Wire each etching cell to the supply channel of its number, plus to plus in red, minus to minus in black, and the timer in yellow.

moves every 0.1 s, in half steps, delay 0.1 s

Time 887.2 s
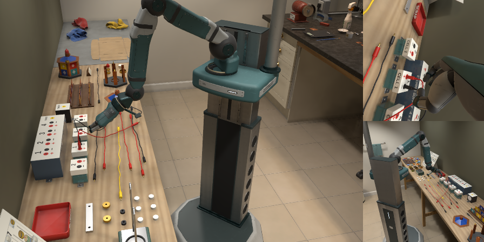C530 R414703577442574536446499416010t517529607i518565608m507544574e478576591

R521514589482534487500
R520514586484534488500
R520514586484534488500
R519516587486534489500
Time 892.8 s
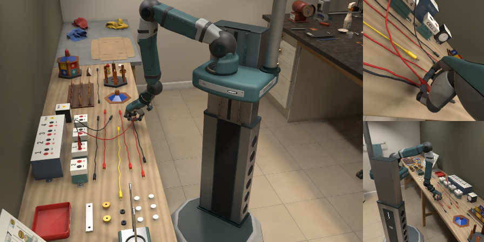C530 R445735646503599513402500518000t516539605i518559607m507545563e471595638

R498486499
R498470496
R494452478498500503500
R490440457494498508500
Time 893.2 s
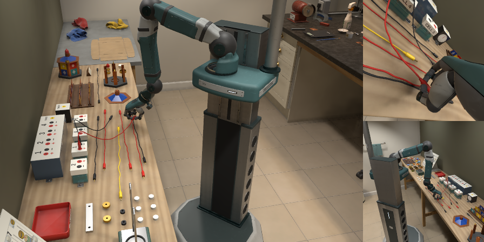C530 R445731645502599513402500518000t516539605i518559607m507545563e472589636

R484432438492498511500
R481428425489498512500
R479428421487498510500
R478430420487496510500
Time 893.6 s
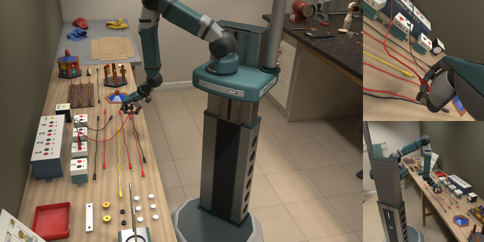C530 R442717632495600507402494517000t516539605i518559607m507545563e476576625

R479430419486496509500
R479428419484498511500
R479430419483498510500
R479430419484496508500
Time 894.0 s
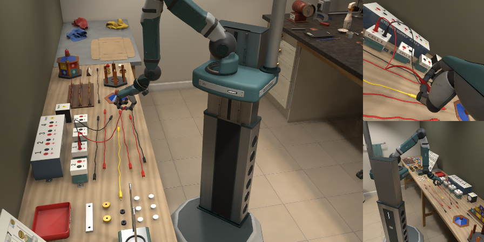C530 R437702615487599496402488516000t516539605i518559607m507545563e484564614

R476434416484496508500
R472440414481496508500
R468448410481496508500
R465454408480496507500
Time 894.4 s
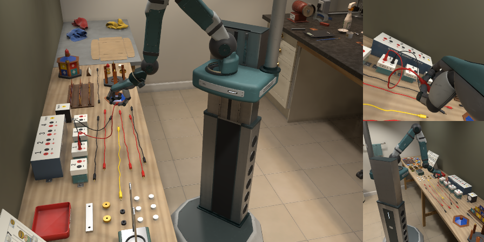C530 R432688597482597484402484515000t516539605i518559607m507545563e493556606

R461462405478496506500
R457470405478496506500
R454480405479498504500
R453486404479498504500
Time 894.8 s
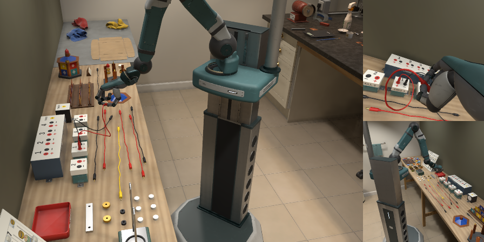C530 R423680578478593469403482515000t516539605i518559607m507545563e494556598

R450492404479498504500
R450494404479498504500
R450494404478500503500
R449494406479500501500
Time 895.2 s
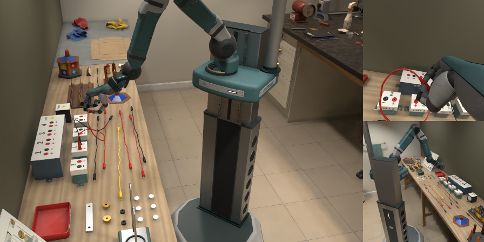C530 R412678557477587456403483517000t516539605i518559607m507545563e490562590

R449494406479500501500
R449494406477502500500
R450496407477502500500
R449498411477504500500
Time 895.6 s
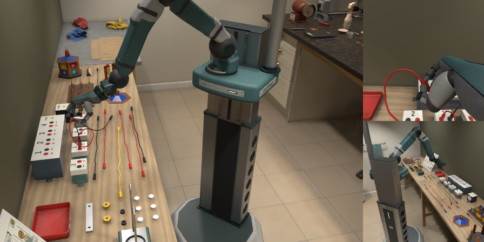C530 R401677536477578443403486520000t516539605i518559607m507545563e485569582

R443506426473508499500
R440520447470512500500
R440536482468518499500
R445546516470520497500
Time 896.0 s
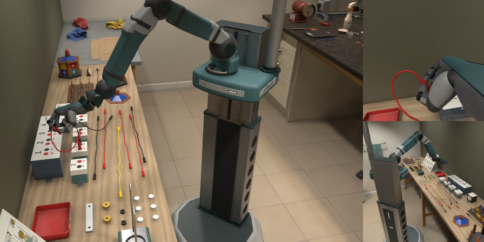C530 R389679521473566430404491528000t516539605i518559607m507545563e479582577

R451550541473522499500
R459552551474522501500
R462554554474520501500
R460552553476520499500
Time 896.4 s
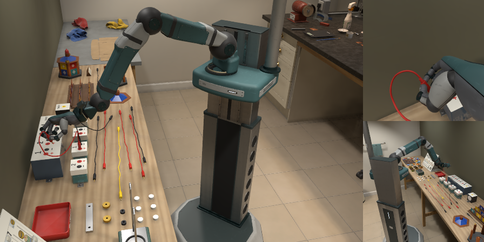C530 R379689529463552423410500543000t516539605i518559607m507545563e472595579

R459552554476520499500
R462552554474518501500
R462552554476518502500
R464548548477516500500
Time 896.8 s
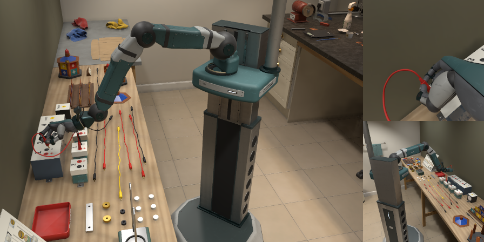C530 R370700539452537420417509554000t516539605i518559607m507545563e466609583

R476530532484510501500
R491510516494504501500
hold
hold
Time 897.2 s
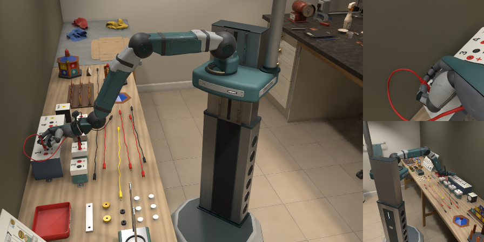C530 R366704544447530421420514558000t516539605i518559607m507545563e465615584

hold
hold
hold
hold
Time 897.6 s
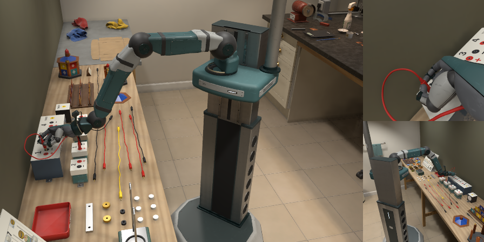C530 R366704544447530421420514558000t516539605i518559607m507545563e465615584

hold
hold
hold
R502508494506498502500
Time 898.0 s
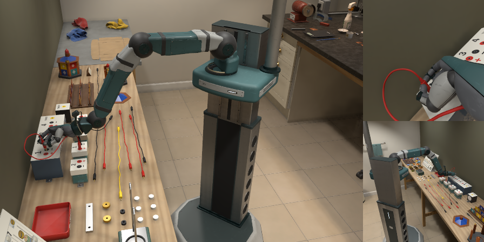C530 R366704544447530421420514558000t516539605i518559607m507545563e465615584

R502516491510496503500
R498516493508496503500
R495508496
R494506498500500500500
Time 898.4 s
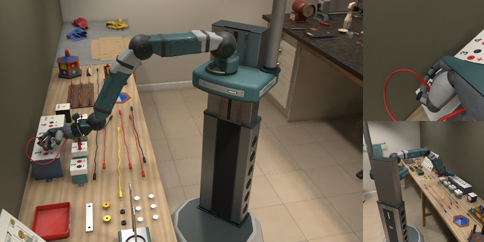C530 R366707543448533421419510557000t516539605i518559607m507545563e465618584

R493506500
R497508500506498499500
R502506501513496500500
R508502503523492500500
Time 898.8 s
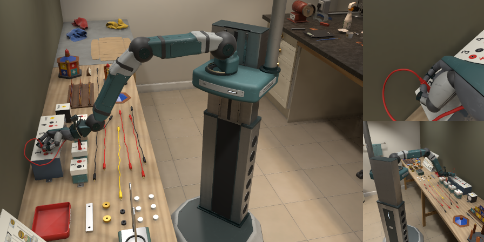C530 R365709543449536422418508557000t517539605i518559607m507545563e465618584

R512502504527490501500
R510504503520492500500
hold
hold
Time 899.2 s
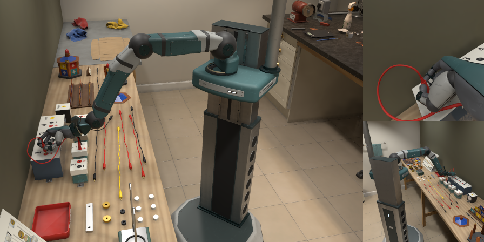C530 R366709544453547425415500553000t517539605i518559607m507545563e465616584

Rt504521486i505479486
hold
hold
hold
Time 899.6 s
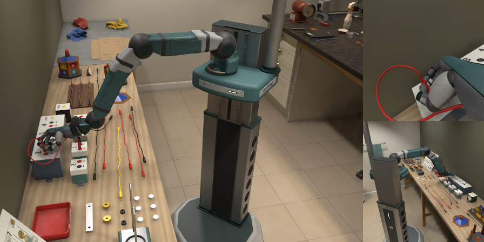C530 R367709543453547425415499553000t517539605i518559607m507545563e465616584

R505502504
hold
hold
R503508502
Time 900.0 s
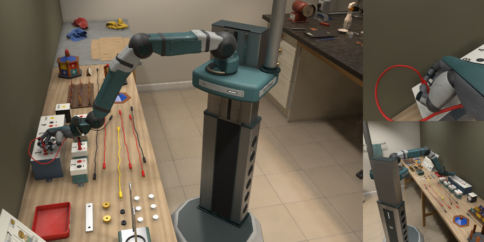C530 R367709544453547425415499553000t517539605i518559607m507545563e465615584

R503512502
R505514504
R505516504
R505516504
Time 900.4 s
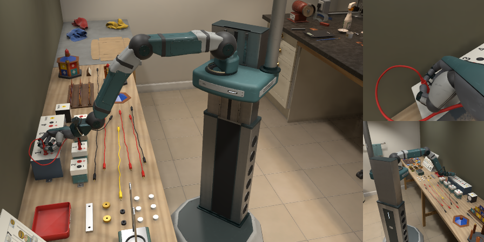C530 R367710544453547425415499553000t517539605i518559607m507545563e465617584

R508520503
R509526502
R509530502
R508530499
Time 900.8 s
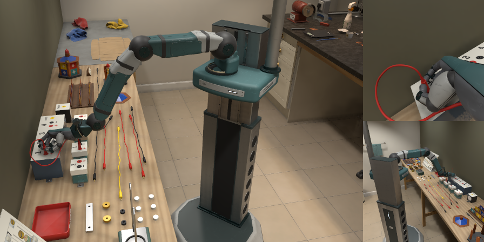C530 R367712544453546425415499553000t518539604i518559607m507545563e465619584

R507528498i505478485
R508526499
R512528501
R510530503
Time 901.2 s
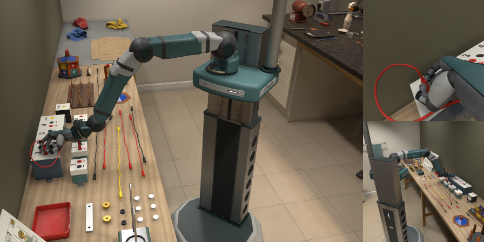C530 R367713543453546425415499553000t519540604i519559607m507545563e465620584

R508530506
R506530505
R503528502t501516491i503482490
R503516502t500506497i501493497
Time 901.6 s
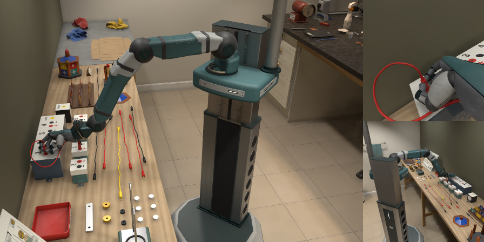C530 R367713544453547425415498553000t520540604i519559607m507545563e465620584

R502502501t500499500i500501500
R500496500t499497502i499503500
R502492501t499496501i499504499
R509482512497502500500
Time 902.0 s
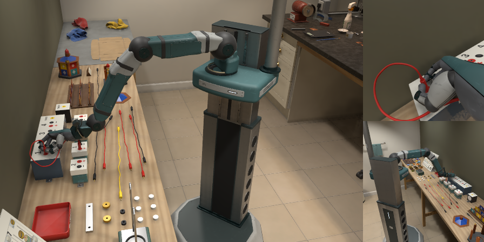C530 R367713544453548426415500553002t520537605i518562608m507545563e465618584

R517474523500504500500t500498500i500502500
R526466532t499497501m500499504
R533456533504502498500t499496501m500498507
R538442529510500493500m500498508
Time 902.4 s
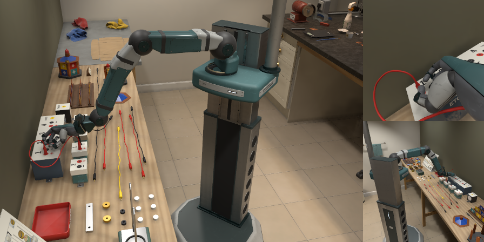C530 R371707550452548427416500555006t519533606i518564607m507544565e465607587

R545432527516498489500t499497500m499500506
R549426525517496488500t499498500i499501500m499501505
R546430522516496489500
R530456513510496493500m500500502
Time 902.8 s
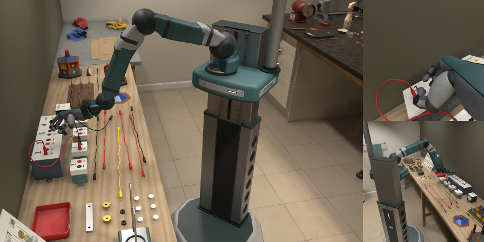C530 R381693556457558431415500553009t518530606i518565607m506544573e472586590

hold
hold
R498500496
hold
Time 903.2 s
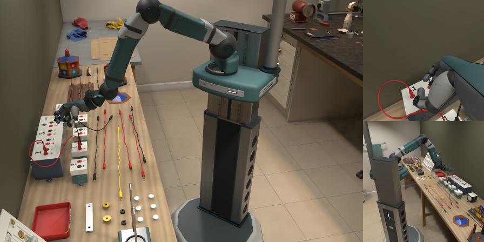C530 R383690557459561433415500552010t518530606i517565608m506543574e473583591

hold
hold
R500498500
R500498500
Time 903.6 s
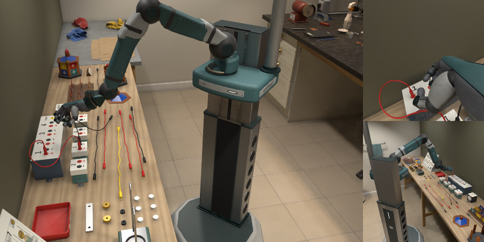C530 R383689557459561433415500552010t518530606i517565608m506543574e473583590

hold
hold
R531472509510496500500
R563444523517490500500
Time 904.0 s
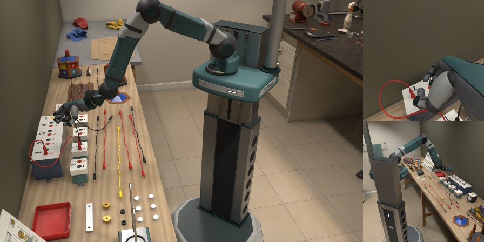C530 R384689557459562433415500552010t518530606i517565608m506543574e475580591

R577434538524490501500
R571446549529488502500
R552474564533490500500
R535498579536492499500
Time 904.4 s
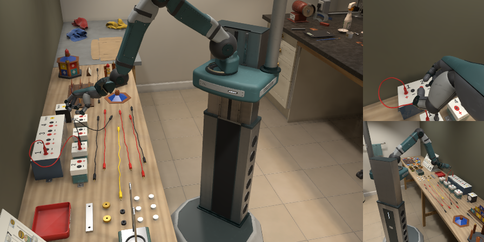C530 R398677567463573443411489544010t518530606i517565608m506543574e485565597

R524514591537492498500
R517522596538492496500
R513524598538494496500
R515524599536494495500
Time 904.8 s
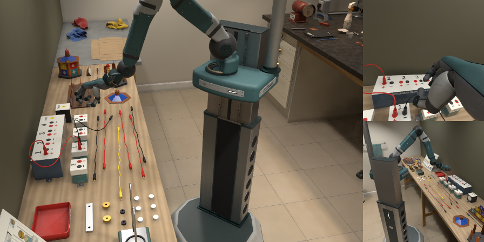C530 R403681586467586462409480535010t518530606i517565608m506543574e485563604

R514524601536492492500
R514524601536492492500
R514526601536492492500
R514526601534492491500
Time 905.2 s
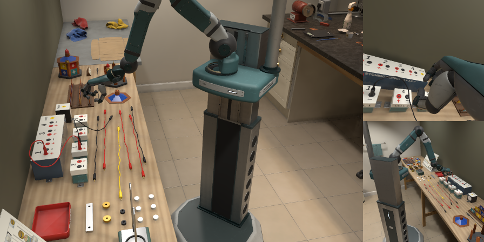C530 R406686608472595485406476524010t518530606i517565608m506543574e485564613

R514526601534492488500
R514530601532490487500
R512538600532490487500
R510546596530490487500
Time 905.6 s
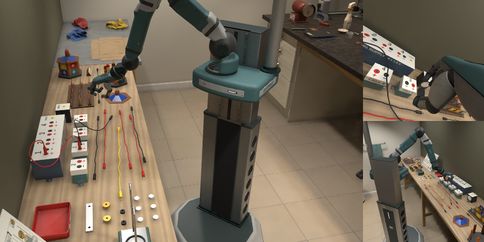C530 R409693629480598507403480512010t518530606i517565608m506543574e483567621

R508556589527490488500
R507566583524490488500
R506576575521490489500
R502584567518490489500
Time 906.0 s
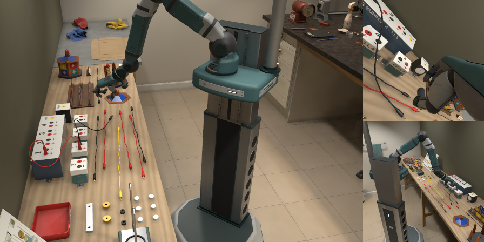C530 R411705648488596524401488501010t518530606i517565608m506543574e477577630

R500588563518490489500
R501588561517490490500
R501588558517490490500
R502582554514492491500
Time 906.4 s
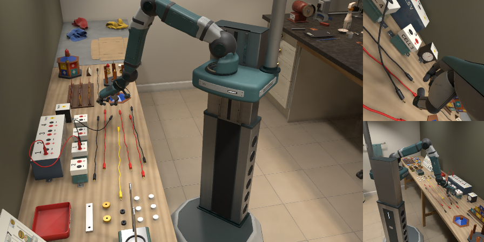C530 R411724661494593536400496493010t518530606i517565608m506543574e471594638

R501552536509494494500
R500518513
hold
hold
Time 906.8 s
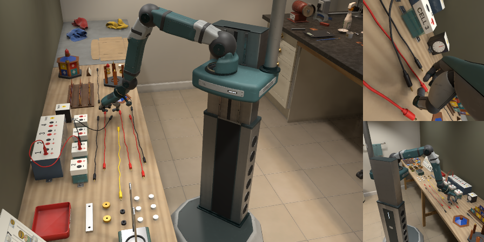C530 R411733667496591541401500489010t518530606i517565608m506543574e470601641

R501512486500498500500
R502526474500496500500
R502532471500496500500
R500530477500496500500
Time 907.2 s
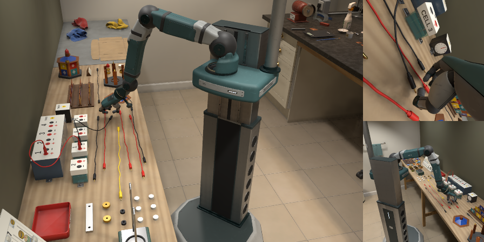C530 R412736664495591541401500487010t518530606i517565608m506543574e468604640

R500526487
R501522496
R501512498
R501506498
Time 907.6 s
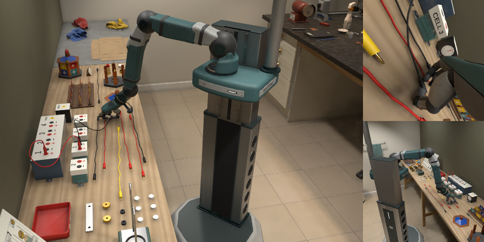C530 R411741662494591541401500486010t518530606i518565607m506543574e467607639

Rt500504501i500496501
hold
hold
Rt500502500i500496500
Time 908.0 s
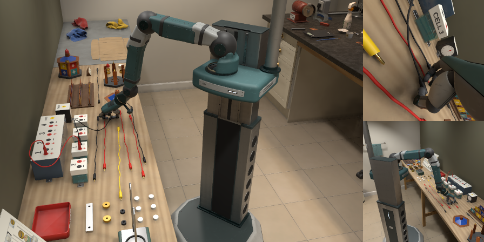C530 R411741662494591540401499486006t517533606i518563607m506543574e467608639

Ri500495501
Rt501498500
Rt501496500i501496501
Ri500495500
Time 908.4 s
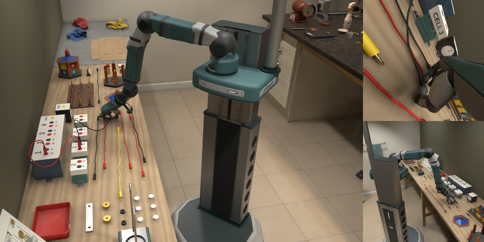C530 R411741662494591540401499486004t517533606i518559608m506543574e467607639

Rt500498500
Ri501496500
Ri501496501
Rt500504499i500497499
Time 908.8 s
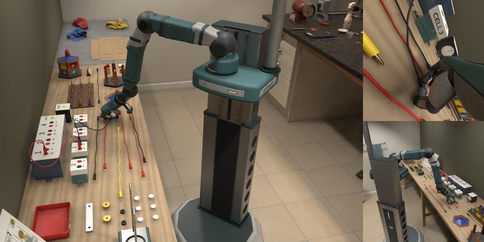C530 R411741662494591540401499486004t518530606i519556607m506543574e467607639

Rt501514494i502489494m500500498
Rt503523488i504482487m500500497
Rt503524485i505479485m500500497
Rt503523486m500500497
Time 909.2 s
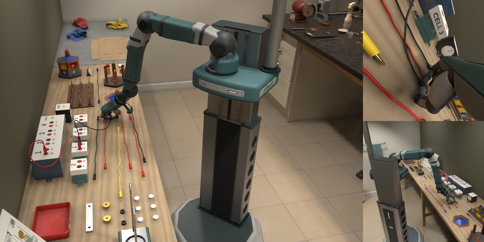C530 R411741662494591540401499486000t518534606i519555607m506544572e467608639

Rm500500497
Rm500500497
Ri505478485m500500497
R504498501
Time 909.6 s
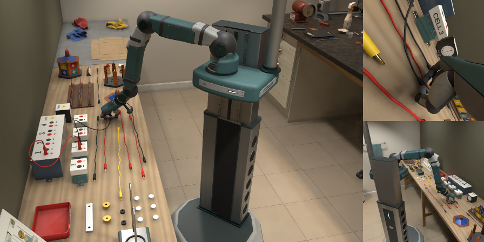C530 R411741662494591540401499486000t518535605i519555607m506544568e467607639

R504486501t503522486m500500497
R501464488497500500500
R500442467494502505500t503520488i505480486m500500497
R500428444490504507500t503516491i504483489m500500497
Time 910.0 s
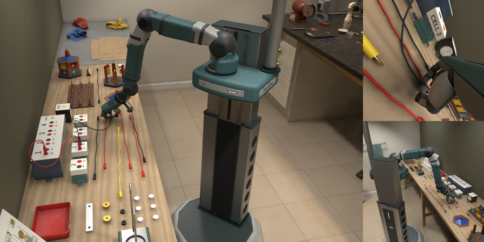C530 R412736660494592539401499486000t517535606i519555608m506544565e468601637

R500424430486504509500t502512494i503486492
R501422423484504511500t503514492i504484490m500501498
R502424421484504511500t503517490i504482488m500502499
R500424420483504510500t503520488i504481486
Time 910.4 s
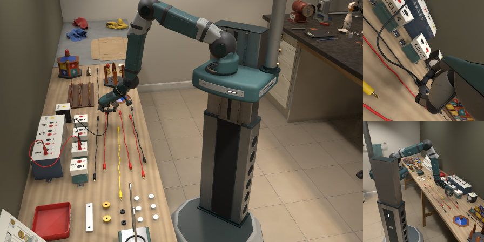C530 R412720645488595530401490490000t517535606i519555609m506544562e472585628

R499424419483504510500t504522486i505479484m500501501
R499424419482504511500t504523485i505477482m500500501
R500424420481502508500t505523485i505477482
R499426419481502508500
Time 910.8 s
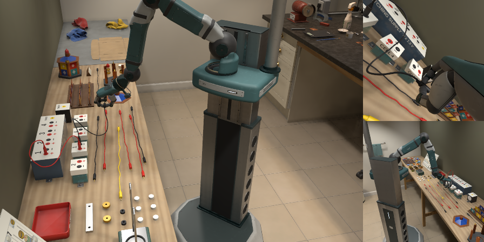C530 R412704628481597518402482494000t515536606i519555609m506545563e478572619

R497428415480502507500
R495434411480500507500
R492440408477500507500t506521487i505479483
R487450405477500507500t506519489i504480485
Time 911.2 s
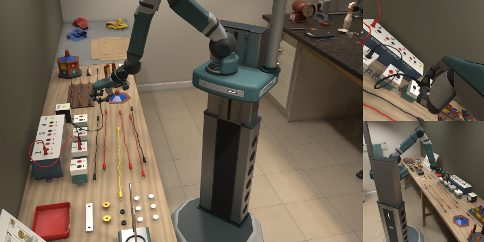C530 R411689610476597504403476498000t515536605i519555609m506545563e486562610

R482458398475500506500t506520488
R477468395474498505500t506522486i505478482
R474478395475498503500t506523485
R473486394475498503500
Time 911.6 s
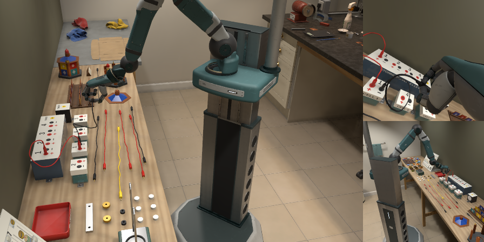C530 R407680588472595486404472502000t515536605i519555609m506545563e488561602

R470492394475498503500
R468494393473500502500
R469494391472500501500
R471494393472500501500
